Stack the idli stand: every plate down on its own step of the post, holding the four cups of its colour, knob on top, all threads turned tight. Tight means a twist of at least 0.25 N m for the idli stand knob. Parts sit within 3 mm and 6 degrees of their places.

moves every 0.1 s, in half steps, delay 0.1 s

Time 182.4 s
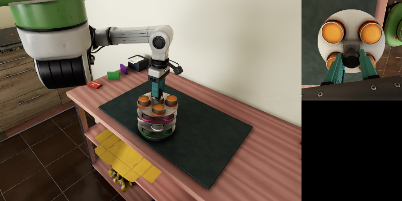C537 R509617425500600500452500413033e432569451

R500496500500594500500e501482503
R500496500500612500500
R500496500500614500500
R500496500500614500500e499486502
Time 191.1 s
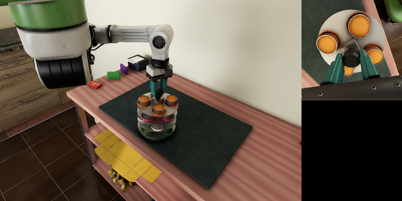C537 R509617425500600500409500458034e432566452

R500500500500614500500
R500500500500614500500
R500500500500614500500
R500500500500612500500
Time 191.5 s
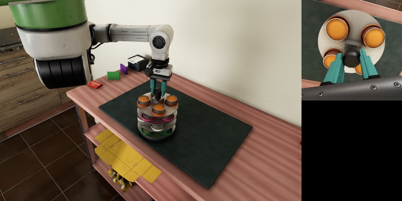C537 R509617425500600500405500530034e432565452

R500500500500612500500e501510498
R500500500500614500500
R500500500500614500500
R500500500500614500500
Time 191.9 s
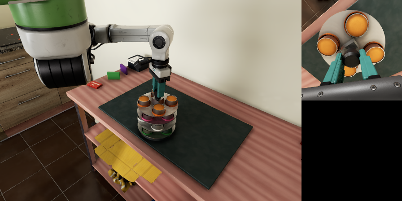C537 R509617425500600500468500595034e432566452

R500500500500614500500
R500500500500612500500
R499500502500612500500e498506499
R499500502500614500500
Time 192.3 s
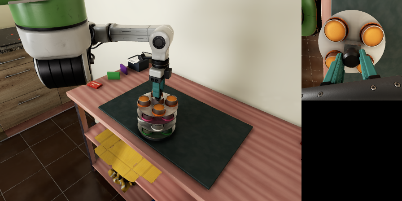C537 R509617424500600500548500588034e432565452

R499500502500614500500
R499500502500614500500
R499500502500612500500e503502499
R499500502500612500500
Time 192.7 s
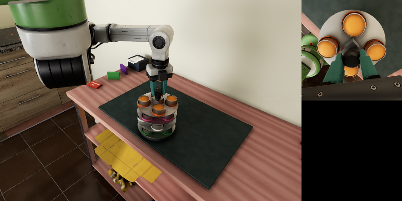C537 R509617424500600500595500533034e432565452

R499500502500614500500
R501500503500614500500
R501500503500612500500e501508498
R502500501500612500500
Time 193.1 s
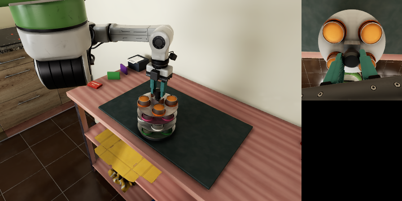C537 R509617424500600500582500443034e432565452

R502500501500614500500
R502500501500614500500e502498501
R502500501500606500500
R502500501500566500500
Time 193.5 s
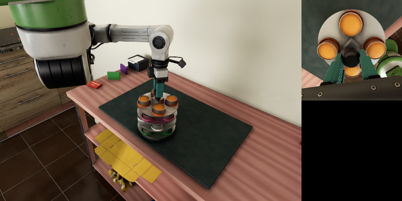C537 R509617425500600500514500401034e432565452

R502500501500524500500
R502500501500504500500
hold
R502500501500500500510
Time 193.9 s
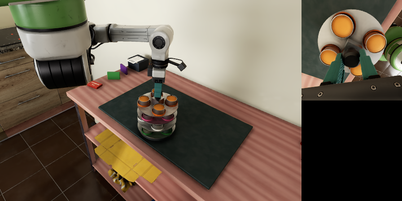C537 R509617425500600500493500400034e432565452

hold
hold
hold
hold
hold
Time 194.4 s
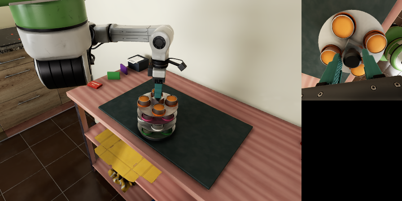C537 R510617425500600500493500400044e432565452

R498498499500492500500
R498498499500454500500
R500500500500412500500
R500500500500392500500
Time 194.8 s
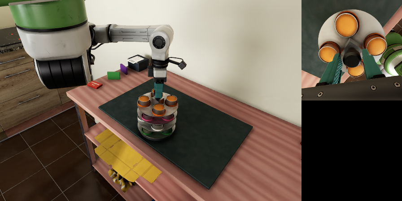C537 R509617425500600500516500401044e432566452

R500498500500388500500
R501498498500386500500
R501500498502386501500e502482504
R500500500502388501500e500472504
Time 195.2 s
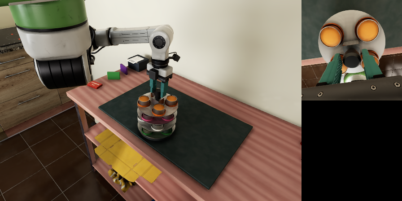C537 R509617425500600500577500437044e432570451

R498498499500388500500
R500500500500388500500e498512499
R500500500500388500500
R500500500500388500500e501512498
